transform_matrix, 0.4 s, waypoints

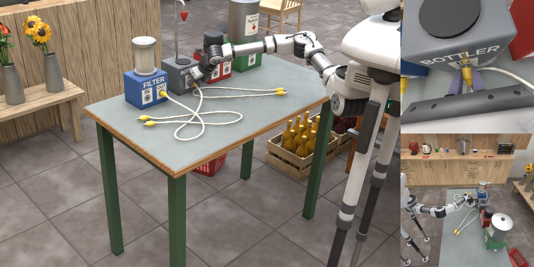R 951 -8 55, 61 -9 -79, -13 -99 1, 19. Camera -202 1397 894, 53 -67 -52, -78 -63 2
matrix: 0.783 -0.133 0.608 0.951 -0.097 -0.991 -0.092 -0.008 0.615 0.013 -0.789 0.055; gripper: 0.019

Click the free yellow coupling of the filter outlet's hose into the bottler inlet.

matrix: 0.782 -0.130 0.609 0.952 -0.095 -0.991 -0.090 -0.009 0.616 0.013 -0.788 0.053; gripper: 0.034
